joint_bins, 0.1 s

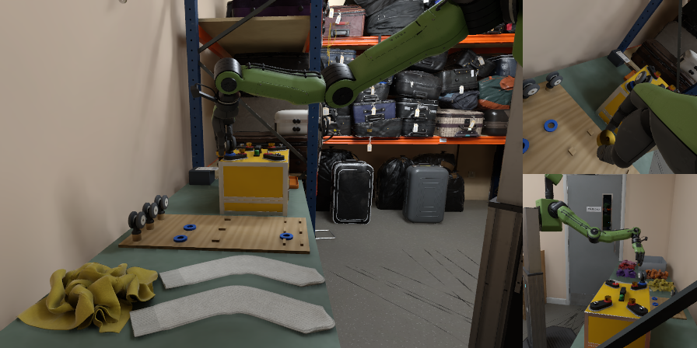R joints 35 48 55 -98 86, 439 -660 270, 0 0 -100, -46 -89 0, 11, tips 15 27 124, 15 62 125, 6 44 63, -10 42 56. Torso joints 890. Base. Camera 933 117 391, -63 -75 -20, -77 64 0

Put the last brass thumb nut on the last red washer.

130 129 126 129 125 0 128 128 128 128 128 128 128 128 128 128 128 128 128 128 128 128
